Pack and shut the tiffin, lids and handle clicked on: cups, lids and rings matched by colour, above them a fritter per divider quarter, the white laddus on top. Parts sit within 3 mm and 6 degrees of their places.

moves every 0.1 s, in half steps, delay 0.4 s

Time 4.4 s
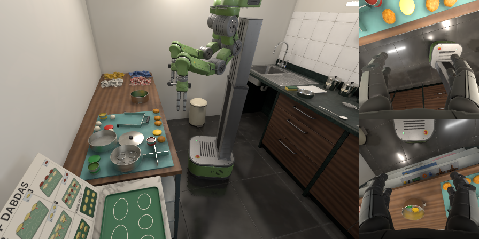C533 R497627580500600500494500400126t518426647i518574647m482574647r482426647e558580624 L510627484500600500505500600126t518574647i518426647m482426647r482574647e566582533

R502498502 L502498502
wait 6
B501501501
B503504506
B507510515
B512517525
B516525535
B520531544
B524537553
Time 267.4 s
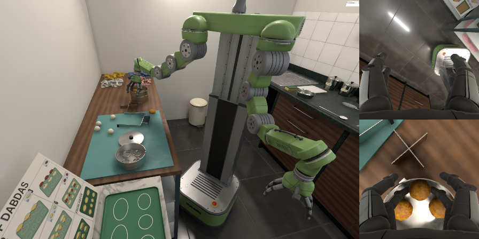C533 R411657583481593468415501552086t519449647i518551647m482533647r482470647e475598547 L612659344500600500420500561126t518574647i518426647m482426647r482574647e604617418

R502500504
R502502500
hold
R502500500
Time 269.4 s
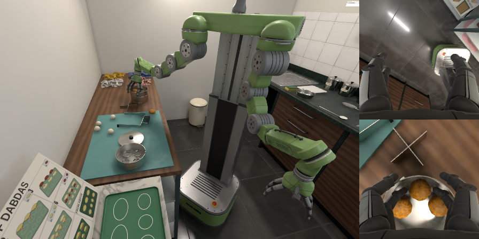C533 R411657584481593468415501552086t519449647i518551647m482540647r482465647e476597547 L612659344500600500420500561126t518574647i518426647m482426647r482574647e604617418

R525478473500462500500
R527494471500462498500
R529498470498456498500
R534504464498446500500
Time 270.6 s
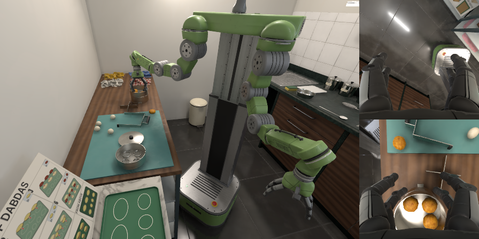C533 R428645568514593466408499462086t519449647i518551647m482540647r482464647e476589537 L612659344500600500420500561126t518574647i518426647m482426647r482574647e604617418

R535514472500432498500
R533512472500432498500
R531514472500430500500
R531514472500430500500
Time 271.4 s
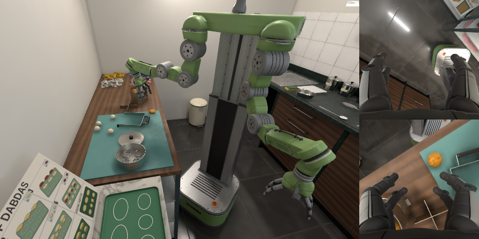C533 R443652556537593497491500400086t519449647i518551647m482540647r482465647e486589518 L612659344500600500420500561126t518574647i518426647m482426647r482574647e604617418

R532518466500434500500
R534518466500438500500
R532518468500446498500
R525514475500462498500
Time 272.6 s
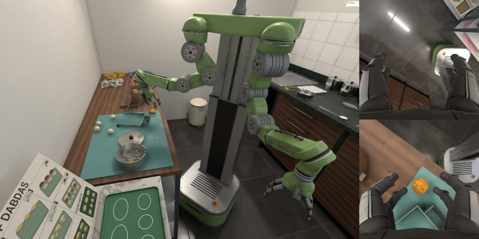C533 R456659542524593529577500436086t519449647i518551647m482540647r482465647e514600498 L612659344500600500420500561126t518574647i518426647m482426647r482574647e604618418

hold
R500500502
R500502502
R500502502
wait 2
R500518502e498520500 Le500498500
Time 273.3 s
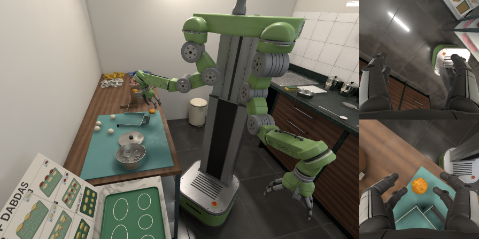C533 R457660541524593529577500437086t519449647i518551647m482540647r482465647e514600498 L612659344500600500420500561126t518574647i518426647m482426647r482574647e604618418

R498534502
R498542502
R498540502
R500536502
R502524502
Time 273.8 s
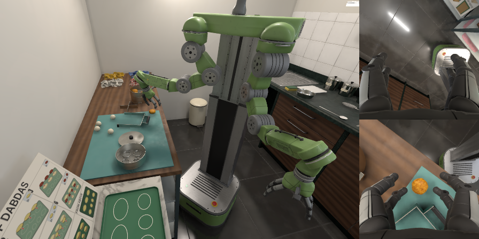C533 R456663542524593529577500437086t519449647i518551647m482540647r482465647e514604498 L612660344500600500421500561126t518574647i518426647m482426647r482574647e604618418

R502516500
R502512500
hold
hold
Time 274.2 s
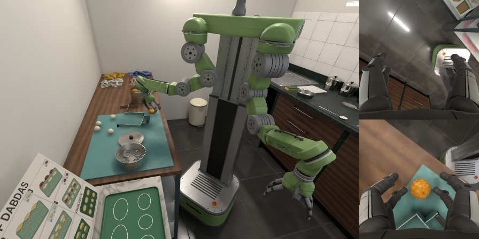C533 R456671542524593529577500437086t519449647i518551647m482540647r482465647e514607499 L612659344500600500420500561126t518574647i518426647m482426647r482574647e604618418

R500500502
hold
Rm500495500r500506500
hold
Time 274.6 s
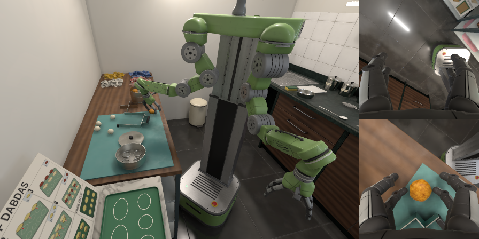C533 R456672542523593529577500437086t519449647i518551647m482540647r482465647e514608499 L612659344500600500420500561126t518574647i518426647m482426647r482574647e604618418

Rm500495500
Rm500495500r500505499
Rr500505499
Rm500496500r500505499
Rm500495500r500505499
Rr500505499
Rr500506499
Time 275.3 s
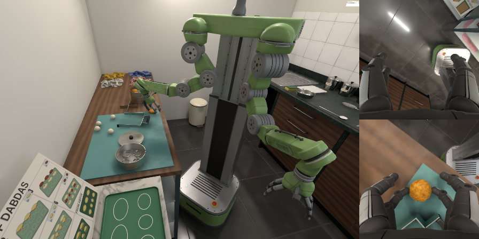C533 R456672542523593529577500437086t519449647i518551647m482534647r482471647e514608499 L612659344500600500420500561126t518574647i518426647m482426647r482574647e604618418

hold
hold
R500476502
R500448504
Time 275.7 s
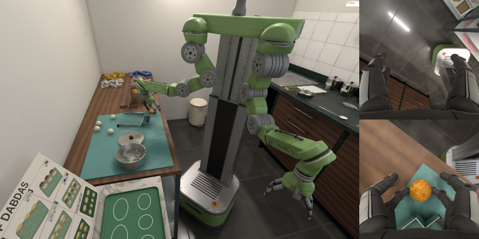C533 R456672542523593529577500437086t519449647i518551647m482533647r482472647e514608499 L612659344500600500420500561126t518574647i518426647m482426647r482574647e604618418

R497420510500498500500
R492404521
R481402547500496498500
R468412572
R457440596500496500500
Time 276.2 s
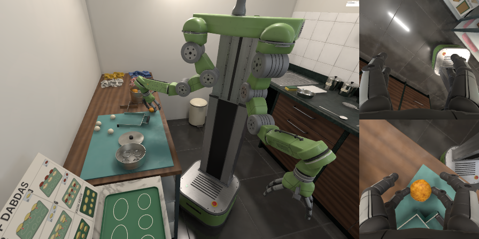C533 R456663543523593529578501437086t519449647i518551647m482533647r482473647e514604499 L612659344500600500420500561126t518574647i518426647m482426647r482574647e604618418

R451466611500496500500
R450484617500496500500
R450486621500496500500
R450488619502496502500
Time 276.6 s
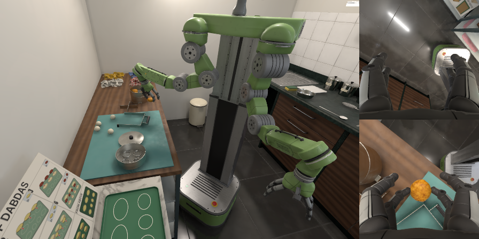C533 R450645556523593530579500439086t519449647i518551647m482533647r482473647e504598505 L612660344500600500420500561126t518574647i518426647m482426647r482574647e604618418

R450486617502494502500
R454490606
R459492596502496504500
R467498579
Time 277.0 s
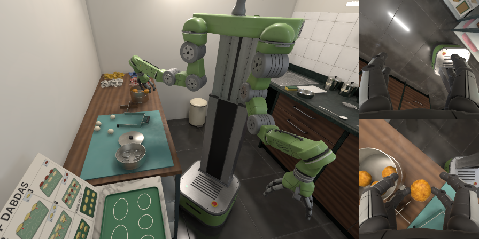C533 R439642581523593529581498441086t519449647i518551647m482533647r482473647e488593520 L612659344500600500420500561126t518574647i518426647m482426647r482574647e604618418

R475500561
R483506540502498502500
R489508524
R495510513
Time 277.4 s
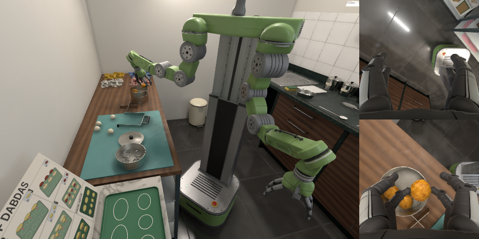C533 R430640601522593530582499443086t519449647i518551647m482533647r482473647e476587534 L612659344500600500420500561126t518574647i518426647m482426647r482574647e604618418

R497508506
R500506502
R500502500500498502500
hold
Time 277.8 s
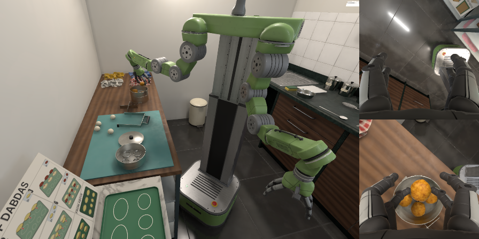C533 R427642608522593530582499443086t519449647i518551647m482533647r482473647e472584539 L612659344500600500420500561126t518574647i518426647m482426647r482574647e604618418

R502500500
hold
hold
hold
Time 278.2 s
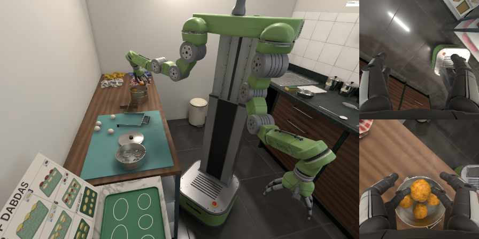C533 R427643608521593531583500444086t519449647i518551647m482533647r482474647e472585539 L612659344500600500420500561126t518574647i518426647m482426647r482574647e604618418

hold
hold
R504496498
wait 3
R502520500
R502542500
R502552500
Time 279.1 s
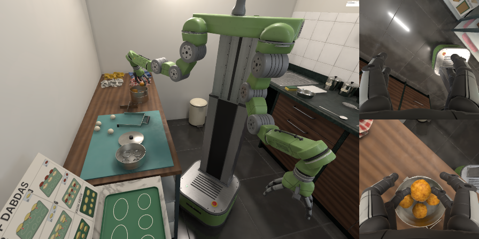C533 R427643608521593531583500444086t519449647i518551647m482533647r482474647e473585539 L612659344500600500420500561126t518574647i518426647m482426647r482574647e604618418

R500548500
R502536500
R502522500
R502514500
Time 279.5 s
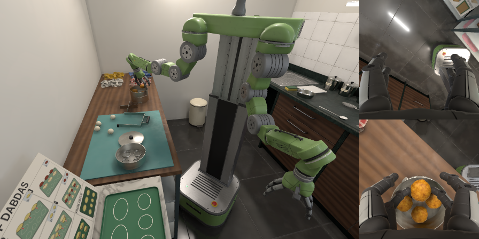C533 R427650608521593531583500444086t519449647i518551647m482533647r482474647e472588539 L612659344500600500420500561126t518574647i518426647m482426647r482574647e604618418

R502510500
R502506500
hold
hold
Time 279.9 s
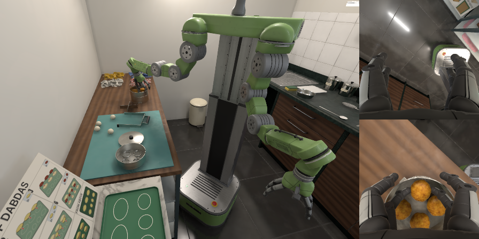C533 R427657608521593531583500444086t519449647i518551647m482533647r482474647e472591539 L612659344500600500420500561126t518574647i518426647m482426647r482574647e604618418

hold
Rm500506501r500496501
hold
Rm500506501r500496500
Rm500503500r500497500
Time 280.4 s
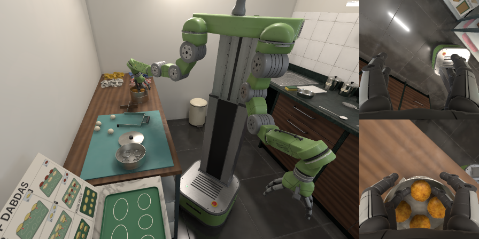C533 R427658608521593531583500444086t519449647i518551647m482533647r482474647e472591539 L612659344500600500420500561126t518574647i518426647m482426647r482574647e604618418

Rm500502499r500497500
Rm500502499r500497500
Rm500502499
hold
hold
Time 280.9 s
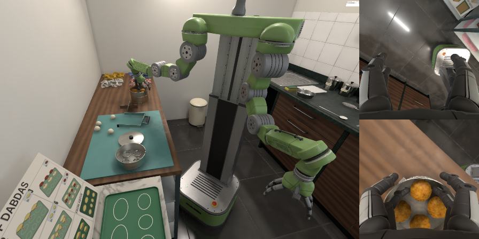C533 R427658608521593531583500444086t519449647i518551647m482540647r482467647e472591539 L612659344500600500420500561126t518574647i518426647m482426647r482574647e604618418

Rm500494500r500505500
hold
Rm500494500
Rm500494500r500505500
Rm500494500r500505500
Rm500494499r500506499
hold
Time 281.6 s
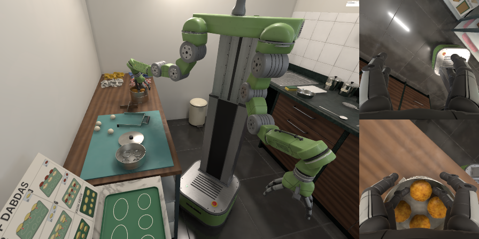C533 R427658608521593531583500444086t519449647i518551647m482535647r482471647e472591539 L612659344500600500420500561126t518574647i518426647m482426647r482574647e604618418

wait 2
R502496500
R502494500
R500494502
R500498502
hold
R502502500
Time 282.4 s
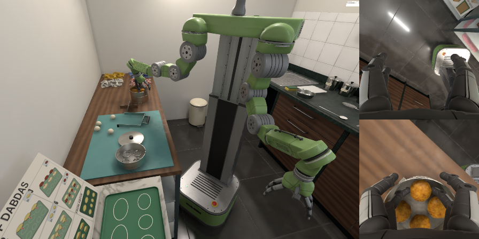C533 R427657608521593531583500444086t519449647i518551647m482533647r482472647e472591539 L612659344500600500420500561126t518574647i518426647m482426647r482574647e604618418

R502500500
hold
hold
Rm500505500r500496500
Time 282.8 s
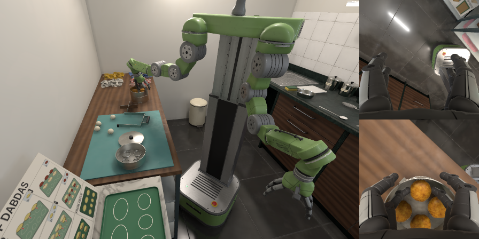C533 R427657609521593531583500444086t519449647i518551647m482533647r482473647e472591539 L612659344500600500420500561126t518574647i518426647m482426647r482574647e604618418

hold
Rm500506501r500495501
Rm500504500r500496500
hold
Rr500498499
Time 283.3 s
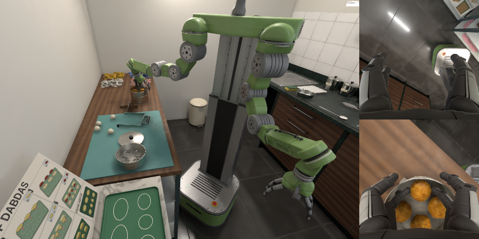C533 R427657609521593531583500444086t519449647i518551647m482536647r482471647e472591539 L612659344500600500420500561126t518574647i518426647m482426647r482574647e604618418

Rr500498499
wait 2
R502474500
R502450500
R498436498500486500500
R492438497500470500500
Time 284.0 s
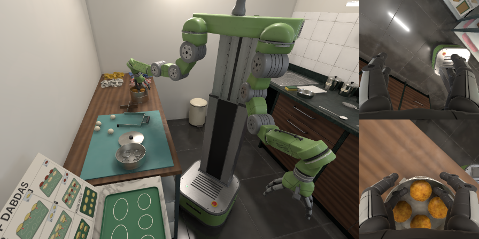C533 R427657609521593531583500444086t519449647i518551647m482540647r482466647e472591539 L612659344500600500420500561126t518574647i518426647m482426647r482574647e604618418

R481456496502452500500
R475478497502438498500
R473492495502432498500
R473494495502432500500
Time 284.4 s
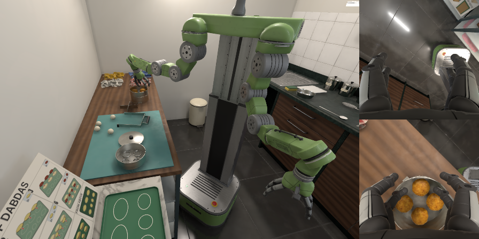C533 R425646608517593533588500453086t519449647i518551647m482540647r482466647e473588538 L612659344500600500420500561126t518574647i518426647m482426647r482574647e604618418

R475498493502432502500
R477498493502432502500
R477500493502432502500
R477500493502432502500
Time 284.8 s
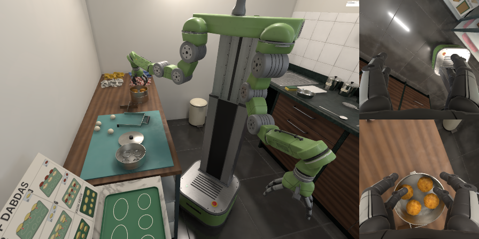C533 R419643608501592539600499499086t519449647i518551647m482540647r482465647e477591534 L612659344500600500420500561126t518574647i518426647m482426647r482574647e604618418

R475502491502430502500
R475502491502432502500
R477502491500438502500
R479504490500446502500e502490514
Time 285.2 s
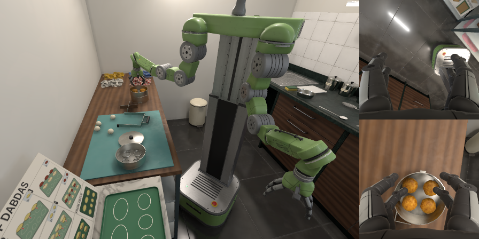C533 R413643606481592536588500547086t519449647i518551647m482540647r482465647e482594532 L612659344500600500420500561126t518574647i518426647m482426647r482574647e604618418

R485502494500460502500e499490512
R491502495500474502500e499494508
R496500497500486502500e498498504
R498498498500492500500
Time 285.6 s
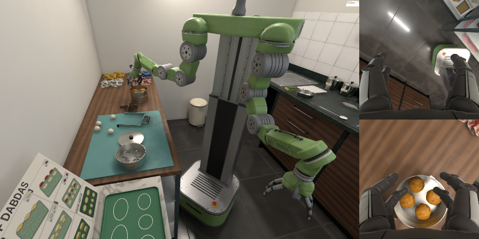C533 R406644604466591523555499583086t519449647i518551647m482540647r482465647e483593535 L612659344500600500421500561126t518574647i518426647m482426647r482574647e604618418

R500498498500496500500
hold
hold
hold
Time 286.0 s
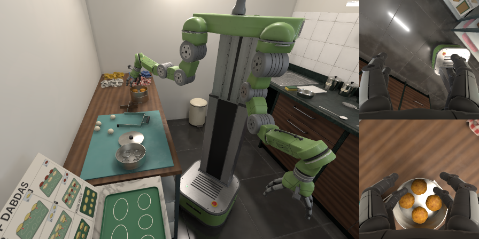C533 R405645603463591520547500588086t519449647i518551647m482540647r482465647e483592536 L612659344500600500421500561126t518574647i518426647m482426647r482574647e604618418

R502522498500498500500
R501542494500496500500
R502546496
R502534498
R502524500
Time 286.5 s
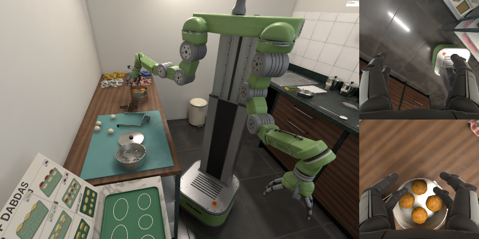C533 R405645603463591520546500589086t519449647i518551647m482540647r482465647e483593536 L612659344500600500420500561126t518574647i518426647m482426647r482574647e604618418

R502518500
R502514500
R502510498
R502504498
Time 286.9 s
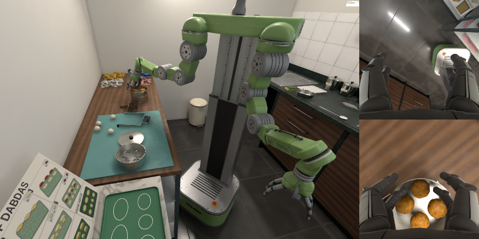C533 R405654602463591519545500589086t519449647i518551647m482540647r482466647e483596536 L612659344500600500420500561126t518574647i518426647m482426647r482574647e604618418

hold
hold
Rm500494500
Rr500504501
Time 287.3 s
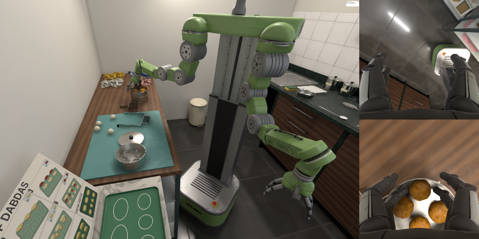C533 R405657602463591519545500589086t519449647i518551647m482540647r482466647e483597536 L612659344500600500420500561126t518574647i518426647m482426647r482574647e604618418

hold
Rm500495500r500504500
Rm500495500r500505500
Rm500495500r500505500
Rm500494499r500506499
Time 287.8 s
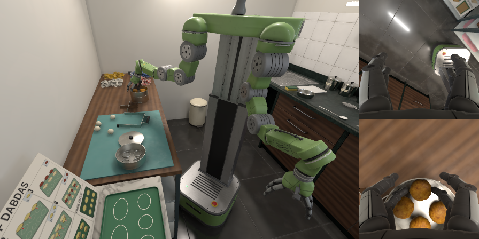C533 R405657602463591519545500589086t519449647i518551647m482535647r482468647e483597536 L612659344500600500420500561126t518574647i518426647m482426647r482574647e604618418

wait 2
R504496502500502502500
R506492501500504502500
R506494503500508500500
R508494503500512500500
R509498505500514500500
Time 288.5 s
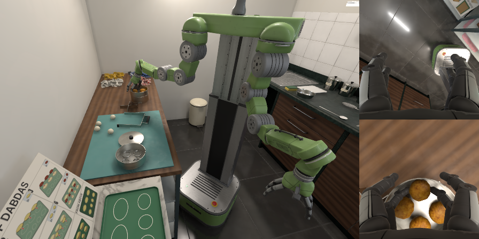C533 R405657602462591519545500589086t519449647i518551647m482532647r482471647e483597536 L612659344500600500420500561126t518574647i518426647m482426647r482574647e604618418

R509498505500516500500
R506502503
R504504500500504500500
hold
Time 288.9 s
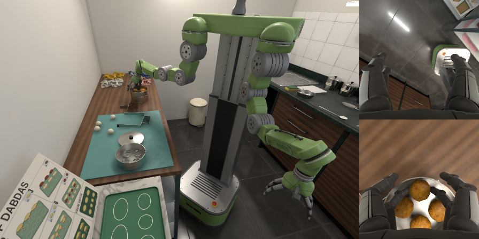C533 R406656603464591522551500586086t519449647i518551647m482532647r482471647e484597535 L612659344500600500420500561126t518574647i518426647m482426647r482574647e604618418

hold
hold
Rm500506501r500495501
hold
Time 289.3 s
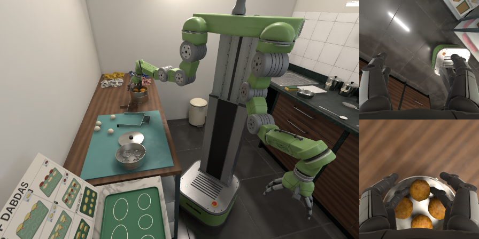C533 R407657603465591524556500583086t519449647i518551647m482531647r482471647e484598534 L612659344500600500420500561126t518574647i518426647m482426647r482574647e604618418

Rm500506501
Rm500504500r500497500
Rm500503499r500498499
Rr500498499
Rm500501499
hold
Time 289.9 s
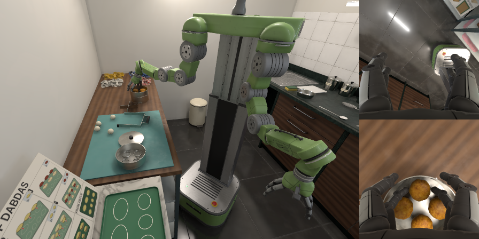C533 R407657603465591524556500583086t519449647i518551647m482538648r482466648e484598534 L612659344500600500420500561126t518574647i518426647m482426647r482574647e604618418

hold
R502472500
R502448500500504500500
R504436500500516500500
R510444499500534500500
R514458496500552498500
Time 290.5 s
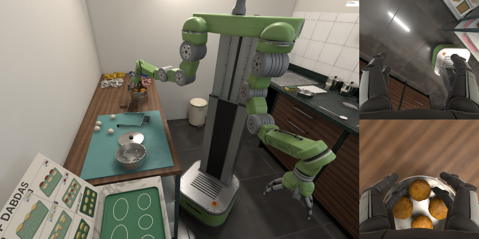C533 R407655603465591524556500583086t519449647i518551647m482539647r482464647e484597534 L612659344500600500420500561126t518574647i518426647m482426647r482574647e604618418

R517478494498564498500
R519490494498570500500
R522494495500572500500
R521494493500570498500
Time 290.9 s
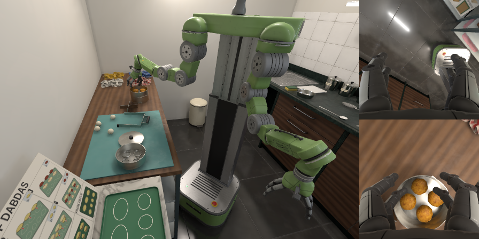C533 R409644603472591531574500568086t519449647i518551647m482539647r482464647e483595532 L612659344500600500420500561126t518574647i518426647m482426647r482574647e604618418

R521496493498570498500
R521498491498572500500
R521498491500572500500
R521498491498570500500
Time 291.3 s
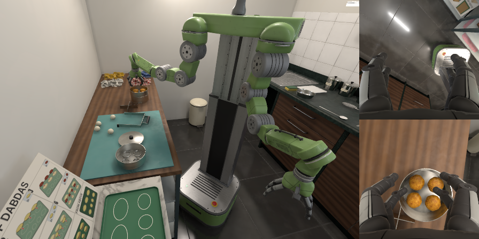C533 R413643602490591540597500523086t519449647i518551647m482539647r482464647e479594530 L612659344500600500420500561126t518574647i518426647m482426647r482574647e604618418

R521498491498570500500
R519500490498570500500
R519500488498572500500
R519498488498570500500
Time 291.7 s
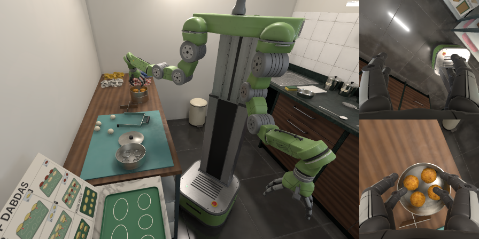C533 R418643601511592539596501471086t519449647i518551647m482539647r482464647e473590531 L612659344500600500420500561126t518574647i518426647m482426647r482574647e604618418

R521498487500570500500
R521500487500570500500
R518502486498570500500
R519500488498570502500
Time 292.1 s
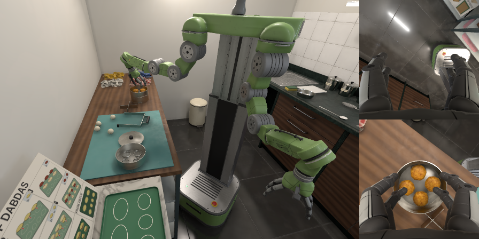C533 R422643598530592525564500423086t519449647i518551647m482539647r482464647e467584536 L612659344500600500420500561126t518574647i518426647m482426647r482574647e604618418

R518500486500570502500
R518500484500570502500
R518502484500570502500
R518502486500570502500
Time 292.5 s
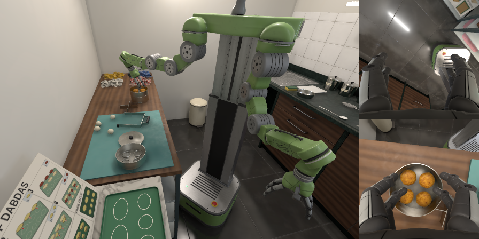C533 R426644595538592509524500403086t519449647i518551647m482539647r482464647e463579542 L612659344500600500420500561126t518574647i518426647m482426647r482574647e604618418

R516502486498566502500
R514500486498552502500
R513500488500536500500
R509500493500522500500
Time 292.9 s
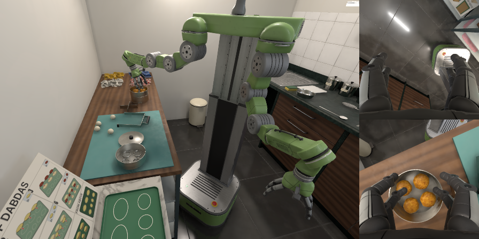C533 R429644591536593488467501406086t519449647i518551647m482539647r482464647e464578547 L612659344500600500420500561126t518574647i518426647m482426647r482574647e604618418

R505500495500512500500
hold
hold
hold
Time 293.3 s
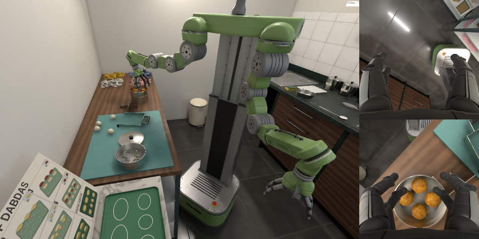C533 R431645588531593480445500417086t519449647i518551647m482539647r482464647e467580548 L612659344500600500420500561126t518574647i518426647m482426647r482574647e604618418

R502522500
R502542500500498500500
R502544502
R500534502500498502500
R502526500
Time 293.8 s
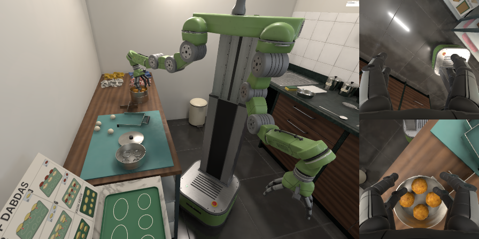C533 R431647588531593479444500417086t519449647i518551647m482539647r482464647e467581548 L612659344500600500420500561126t518574647i518426647m482426647r482574647e604618418

R502518500
R502512500
R502510500
hold
